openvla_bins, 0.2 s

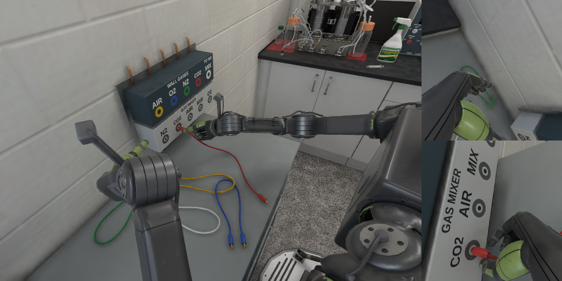R -95 -41 872, -95 18 26, 25 -10 96, 12, tips 15 27 125, 15 66 125, 6 44 75, -10 41 67, -21 39 60. L -192 47 490, -10 -33 94, 74 -65 -15, 96, tips 15 12 123, 21 -106 124, 4 -106 125, -13 -107 122, -28 -104 102. Base. Camera 694, -4 -75 -66

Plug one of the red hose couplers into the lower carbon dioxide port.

128 128 127 128 128 128 13 128 133 128 128 125 129 128 128 128 128 128 128 128 128 128 128 128 128 128 128 128 255 128 128 128 128 128 128 128 128 128 128 128 128 128 128 128 128 128 128
